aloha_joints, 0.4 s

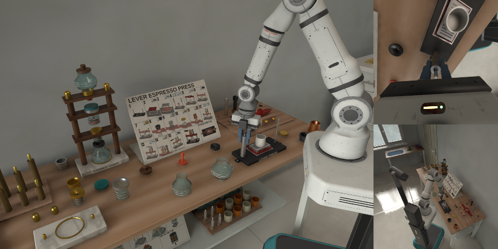R joints 13 27 137 1 16 86, 408 -78 93, 0 0 -100, -99 17 0, 21. Torso joints 539. Base. Camera 308 952 717, 29 -83 -47, -95 -32 -2
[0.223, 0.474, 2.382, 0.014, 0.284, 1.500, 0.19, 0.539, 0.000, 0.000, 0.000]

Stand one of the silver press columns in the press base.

[0.223, 0.474, 2.382, 0.014, 0.284, 1.500, 0.31, 0.539, 0.000, 0.000, 0.000]
